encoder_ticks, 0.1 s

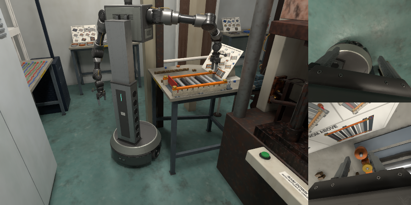R joints 78 76 -118 74 -51 7 -36, 367 -676 949, 0 0 -100, -80 -60 0, 54. L joints 1 29 -122 44 15 -18 -145, -22 384 562, 0 0 -100, 98 18 0, 110. Torso joints 926. Base. Camera -1402 -974 1549, 78 41 -48, 45 -89 -2
2940,2914,711,2889,1462,2132,1638,54,2057,2374,658,2547,2216,1845,395,110,926,0,0,2048

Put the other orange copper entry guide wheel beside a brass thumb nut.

2999,2904,697,2971,1422,2088,1704,54,2057,2371,659,2539,2214,1850,397,110,927,0,0,2048
